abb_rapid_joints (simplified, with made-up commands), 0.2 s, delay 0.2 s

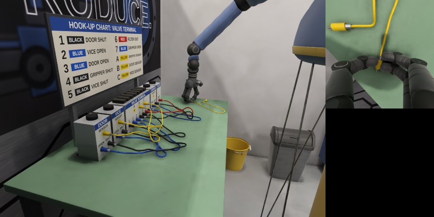R joints 66 88 -110 98 -46 -9 57, 427 -770 853, 2 -4 -100, 76 65 -1, 4, tips 0 -15 157, 15 13 159, -15 11 160. Torso joints 939. Base. Camera 673 596 1287, -3 -94 -33, -100 3 0
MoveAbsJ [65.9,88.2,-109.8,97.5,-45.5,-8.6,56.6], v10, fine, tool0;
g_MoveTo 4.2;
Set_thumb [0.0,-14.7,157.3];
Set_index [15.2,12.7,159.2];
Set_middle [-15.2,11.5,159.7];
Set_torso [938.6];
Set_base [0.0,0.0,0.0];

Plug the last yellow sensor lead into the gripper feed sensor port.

MoveAbsJ [67.8,91.4,-106.3,100.9,-51.0,-9.0,56.7], v200, fine, tool0;
g_MoveTo 0.0;
Set_thumb [0.0,-0.2,148.8];
Set_index [15.2,0.2,152.8];
Set_middle [-15.2,-3.6,151.7];
